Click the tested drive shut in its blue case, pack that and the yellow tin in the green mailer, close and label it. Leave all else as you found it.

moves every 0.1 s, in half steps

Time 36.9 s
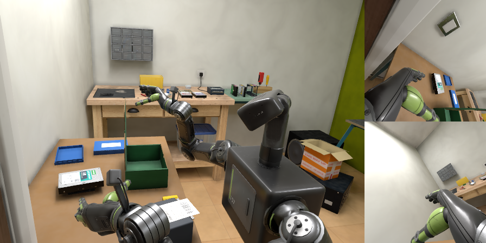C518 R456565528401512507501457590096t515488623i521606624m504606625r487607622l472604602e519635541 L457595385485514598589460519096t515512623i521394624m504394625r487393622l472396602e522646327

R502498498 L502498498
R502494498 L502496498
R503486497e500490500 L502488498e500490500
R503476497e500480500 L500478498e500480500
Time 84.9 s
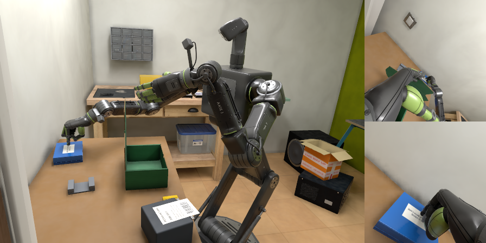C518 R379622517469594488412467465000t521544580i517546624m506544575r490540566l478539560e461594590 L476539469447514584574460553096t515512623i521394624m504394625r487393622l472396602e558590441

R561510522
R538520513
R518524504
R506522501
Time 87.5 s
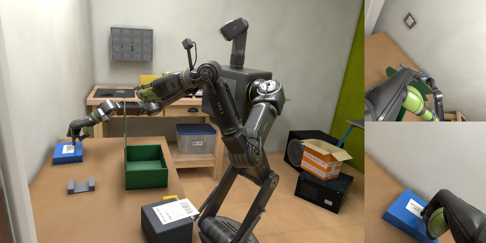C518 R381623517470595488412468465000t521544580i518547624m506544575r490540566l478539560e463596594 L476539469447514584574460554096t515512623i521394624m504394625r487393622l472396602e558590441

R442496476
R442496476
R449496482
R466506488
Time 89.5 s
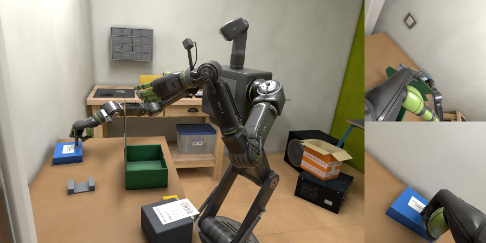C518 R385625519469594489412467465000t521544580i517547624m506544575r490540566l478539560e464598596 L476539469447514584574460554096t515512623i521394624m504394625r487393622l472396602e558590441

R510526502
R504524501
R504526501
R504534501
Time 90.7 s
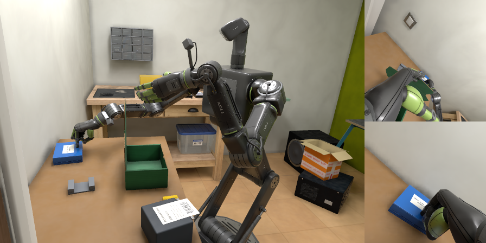C518 R385626519470595488412468465000t521544580i517548625m506544575r490540566l478539560e465599597 L476539469447514584574460553096t515512623i521394624m504394625r487393622l472396602e558590442

R488462489508502481500
R487458485509502479500
R487470485509502477500i500499500
R487482487509502477500
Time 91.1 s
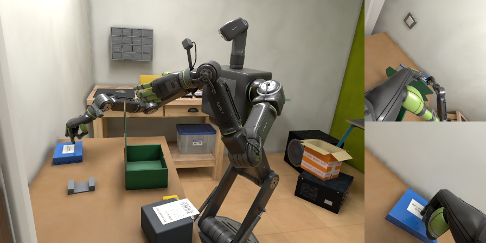C518 R382620516486599495407485465000t521544580i517548625m506544575r490540566l478539560e460591588 L476539469447514584574460554096t515512623i521394624m504394625r487393622l472396602e558590441

R488486489508502481500
R490490490506500485500
R494490492505500489500
hold
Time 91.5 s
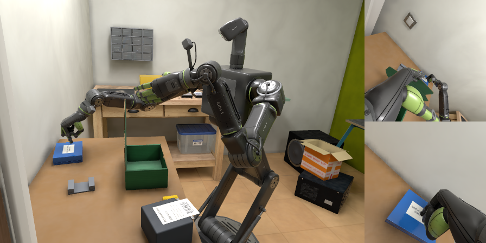C518 R380619514497600499406497465000t521544580i518547624m506544575r490540566l478539560e457585579 L476539469447514584574460554096t515512623i521394624m504394625r487393622l472396602e558590441

R502496500
hold
hold
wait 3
Rt500500503i499506502
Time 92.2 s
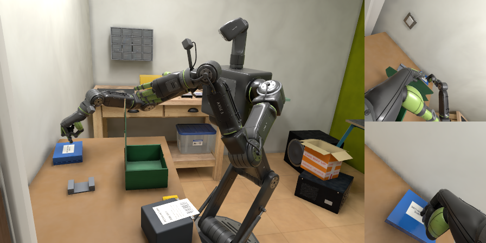C518 R380619514497600499406497465000t521544580i518547624m506544575r490540566l478539560e457584578 L476539469447514584574460553096t515512623i521394624m504394625r487393622l472396602e558590441

Rt497496520i497527504m500503510r500500505l500499501
Rt496475539i499555499m498527534r499507526l500500516
Rt496444536i503570485m498564538r497546547l497520540
Rt495426507i506558479m499578521r495580534l493562538
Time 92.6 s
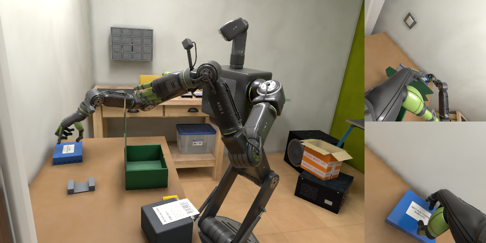C518 R380619514496600499406496465075t516507623i517609622m504586615r486563608l476546591e457584578 L476539469447514584574460553096t515512623i521394624m504394625r487393622l472396602e558590441

Rt498444489i505530483m500556501r498575512l490583508
Rt498472485i503512490m500526494r502543494l495564484
Rt500489490i501504496m500511495r502516493l499529480
Rr502509495l501509490
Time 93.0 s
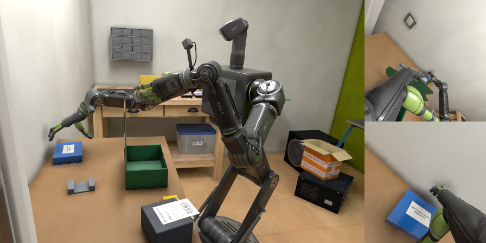C518 R380619514496600499406496465096t514464607i521629607m504629609r487626608l469623586e457584578 L476539469447514584574460553096t515512623i521394624m504394625r487393622l472396602e558590441

Rt501499498l500503496
R498508500t500505504i500495504m500495504r500497503l501498503
R492526498t500505505m500495504r500496504
R491542496i500495504m500495504r500495504
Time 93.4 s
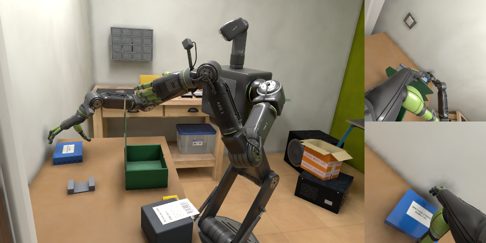C518 R379623514497600499406497465096t515468610i521625610m504626612r488626609l470622587e457585577 L476539469447514584574460553096t515512623i521394624m504394625r487393622l472396602e558590441

R495548497498500500500t500502503i500497503m500497503r500498502l501497504
R500546500t500502502i500498502
R502536502t500501500i500499500m500499500
R504520501t500508504i500495502m500497501
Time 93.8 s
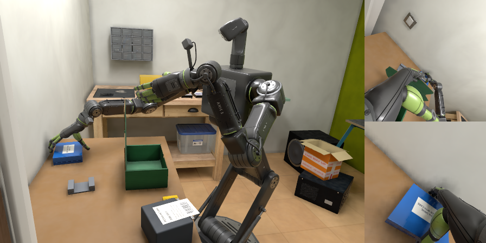C518 R378632514497600499406497465096t515470612i521623612m504623614r488624610l471620590e459587575 L476539469447514584574460553096t515512623i521394624m504394625r487393622l472396602e558590441

R504506501t500501500i500499500m500499500
Rt500505503i500497502m500498501
Rt500510505i500495503m500497501
Rt500500501i500499502m500497503r500495504l501496504
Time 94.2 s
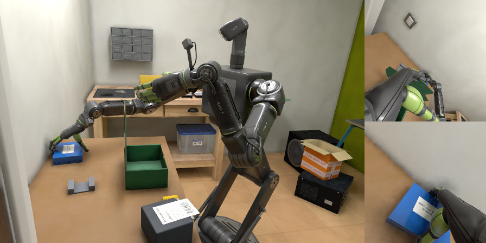C518 R378633514497600499406497465096t515478617i521618615m504620615r488624611l471619590e459587575 L476539469447514584574460553096t515512623i521394624m504394625r487393622l472396602e558590441

Ri500500502m500498503
Rt500490495i500505498m500498503r500495504l501496504
Rm500496503r500494504l500495504
Rt500496497i500503497m500495503r500494504l500495504
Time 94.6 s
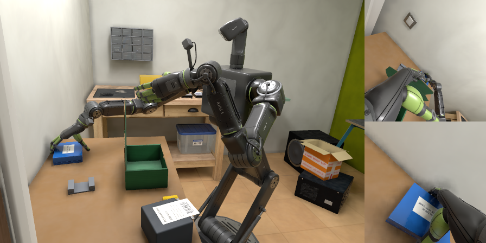C518 R378633514497600499406497465096t515469612i521623614m504617619r488617616l472613596e459587575 L476539469447514584574460553096t515512623i521394624m504394625r487393622l472396602e558590441

Rm500495504r500494504l500495504
Rt500507503i500494503m500498500r500497501l500499501
Rt501521510i499486507m500494500r500495502
Rt502534513i499479509m500490501r500495501
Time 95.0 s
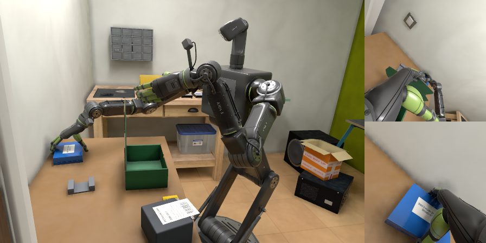C518 R378633513497600499406496465096t515481618i521614618m504613620r488613618l472611598e459587575 L476539469447514584574460553096t515512623i521394624m504394625r487393622l472396602e558590441

Rt502535510i499481506m500490502r500493502
Rt502532506i500481506m500487503r500494502l500497502
Rt502533504i500480506m500486503l500496503
Ri500479507m500485504r500494502
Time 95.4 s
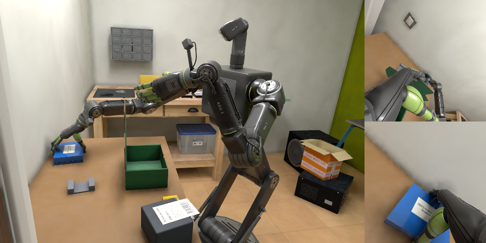C518 R378632514497600498406496465096t516487621i521612619m504611621r488612618l472608600e459587575 L476539469447514584574460553096t515512623i521394624m504394625r487393622l472396602e558590441

Rr500494502
Rt501532504
hold
hold
R504488501
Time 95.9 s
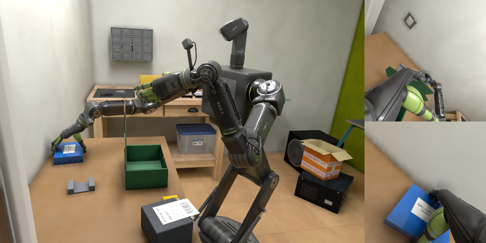C518 R378632514496600498406496465096t516486621i521612620m504611622r488611619l472607601e459588576 L476539469447514584574460553096t515512623i521394624m504394625r487393622l472396602e558590441

R504474501
R502458498e490478500
R502446498t498534504i500480505m500488502
R502442500
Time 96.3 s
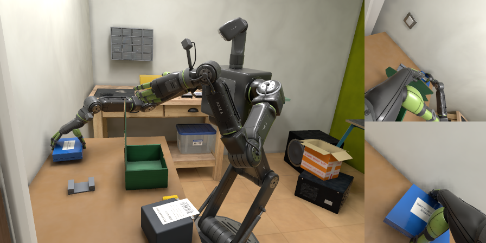C518 R378626513497600499406497465096t518486622i521612620m504611623r487611619l472607601e458585577 L475539469447514584574460553096t515512623i521394624m504394625r487393622l472396602e558590441

R504452501t497533503m501487501r501494502
R502468500
Rt495532503
hold
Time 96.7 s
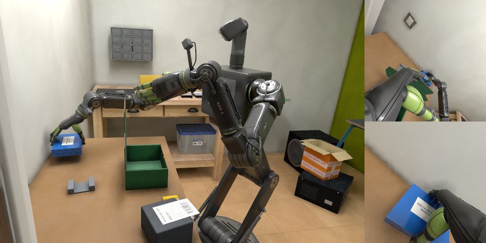C518 R378622514497600499406497465096t517487622i521614619m504612622r488612619l472607601e457583577 L475539469447514584574460553096t515512623i521394624m504394625r487393622l472396602e558590441

R504490499t495531503i500477506r501492503
hold
hold
Rt495531503r500490503
hold
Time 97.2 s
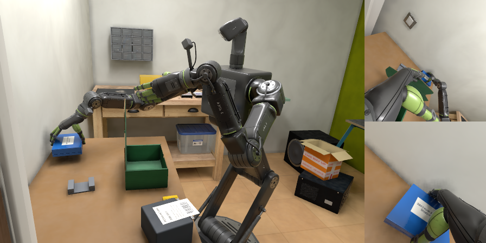C518 R378621513497600498406497465096t516487622i521613619m504612622r488612619l472607601e457583577 L476539469447514584574460553096t515512623i521394624m504394625r487393622l472396602e558590441

R509482506 L507496495496502499500
R517464514498502502500 L516492485488504499500
R527442527497506503500 L527490471480506499500
R541424538495508505500 L538494457472510498500
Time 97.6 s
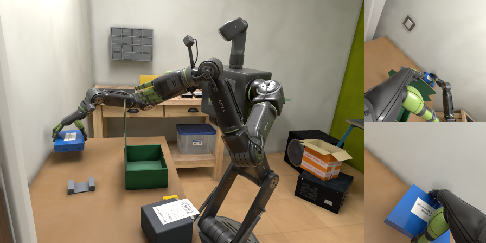C518 R381616516496600497406495467096t515487622i521613619m504612622r488612619l472607601e456584582 L478539466450521584575464555096t515512623i521394624m504394625r487393622l472396602e559587439

R553414545495510505500 L544498451466510498500
R561412549495510505500 L546502451464512498500
R563412547495508505500t497530503m501486502r501489503 L543504454464512498500
R565416548495508505500 L541506456464512498500
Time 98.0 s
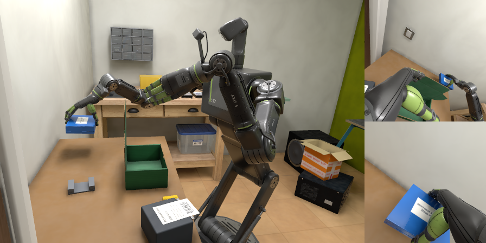C518 R392598526491599493404489474096t515487622i521613619m504612622r488612619l472607601e457585596 L487540455457544579579477556096t515512623i521394624m504394625r487393622l472396602e566580433

R568416544495510505500 L538508459464510498500
R572418543497510505500e498484536 L537510463464510498500
R575418542497508505500e496478528 L536512467463510500500
R576420538497506503500e494478517 L536514469464510498500
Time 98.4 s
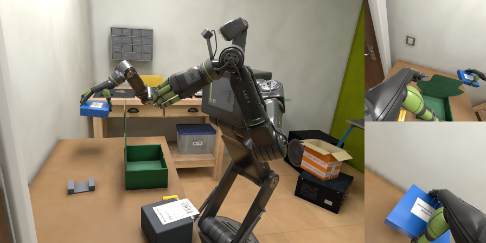C518 R407582535485598490403484481096t515487622i521613619m504612622r488612619l472607601e457583604 L495544447464565567583491554096t515512623i521394624m504394625r487393622l472396602e573576429

R578420534498506502500e490472508 L535516473462510497500
R581422531498506500500e484452515 L532518475462510497500
R582422527498506498500e481424522 L532520477463510500500
R585424521e483388539 L532524478463510500500
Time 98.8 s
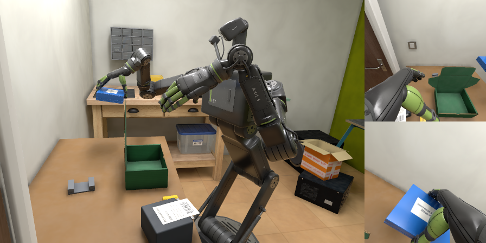C518 R423566542484598489403482486096t515487622i521613619m504612622r488612619l472607601e454573609 L502549440469582548587504549096t515512623i521394624m504394625r487393622l472396602e579575427

R586428518501504496500e491362549 L529526482464510498500
R585434515499506496500 L526528483466510498500
R586438511499506496500t498529503i499477505r500488503e509378525 L526530485467510499500
R585442503499504496500e516378518 L524530485467508499500
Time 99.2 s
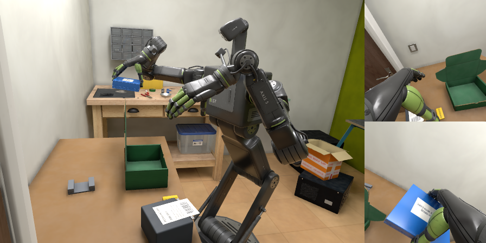C518 R442553544485598489402484489096t515487622i521613619m504612622r488611619l472607601e454546617 L507556435473593527591515539096t515512623i521394624m504394625r487393622l472396602e587576426

R589444498499504496500e521382505 L524534483466508498500
R595448487497502493500e522392484 L526540483463508500500
R598452477e524398468 L527542481463508500500
R598464465499502496500e529398453 L525544479466508498500
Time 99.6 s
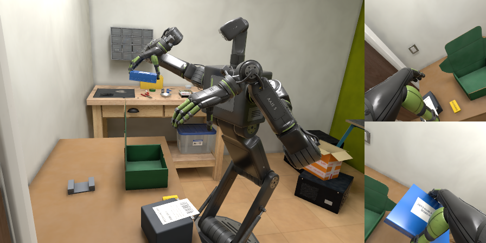C518 R461544542487598487401486491096t516486622i521612619m504611622r488611619l472607601e459522615 L512564431475597502593523529096t515512623i521394624m504394625r487393622l472396602e597579427

R597476452497502495500e537396445 L523546479467508499500
R589492440497500495500t496528503r501489503e541404436 L523542481469506499500
R580508430497500495500e535426420 L520534482473504500500
R565528422499500496500e520456402 L515526487480504499500
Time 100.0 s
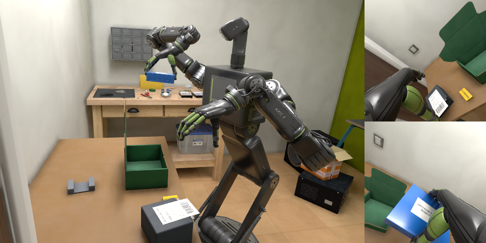C518 R481543529490598486401489491096t516486622i521612619m504611622r488611619l472607601e466503600 L517574425476595481594528518096t515512623i521394624m504394625r487393622l472396602e609582430

R551542419499498496500e511478396 L510516492486502499500
R534554422501496494500e504496400 L505506497
R519562424e501512406
R508570428503496497500e500524412
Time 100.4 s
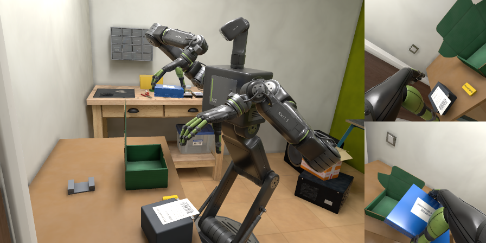C518 R489556511493599487401492490096t516486622i521612619m504611622r488611619l472607601e468501578 L518576423476594475595528516096t515512623i521394624m504394625r487393622l472396602e613582431

R499574432505496497500t495528503e498532420
R489578438507496497500e494540427
R482582443506496499500e494546437 L501498504
R475584447506496499500e492550445
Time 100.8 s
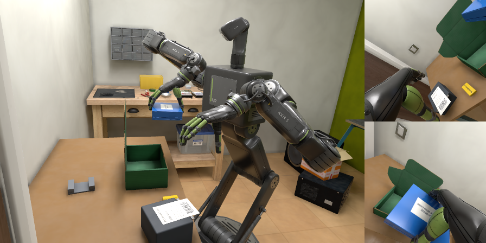C518 R487574497495600492401494486096t516486622i521612619m504611622r488611619l472607601e467510562 L518576423476594475595528516096t515512623i521394624m504394625r487393622l472396602e613582431

R470584452506496499500e493552451
R466580459506494499500e492552461
R464578467506494499500e493552468
R468568476506496501500t494527503i500477506r501488503e494544474
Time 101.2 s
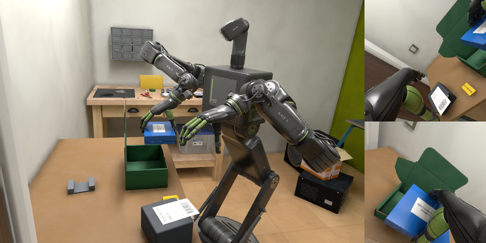C518 R481594487497600497402496482096t516486622i521612619m504611622r488611619l472607601e466521552 L518576424476594475595528516096t515512623i521394624m504394625r487393622l472396602e612583431

R473556484504496501500e494538480
R479542491502496500500e497530487
R486528497502498500500e498520491
R494510501e499510496
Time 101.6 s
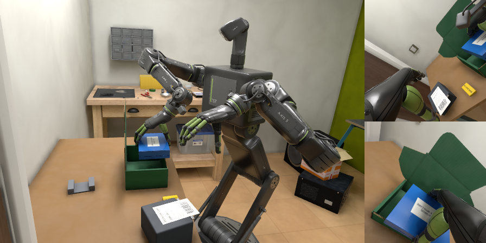C518 R476605484497600500402497480096t515486622i521612620m504611622r488611619l472607601e465528549 L518576424476594475595528516096t515512623i521394624m504394625r487393622l472396602e613582431

Re500502498
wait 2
Rt497527503
hold
R499492506 L501496504
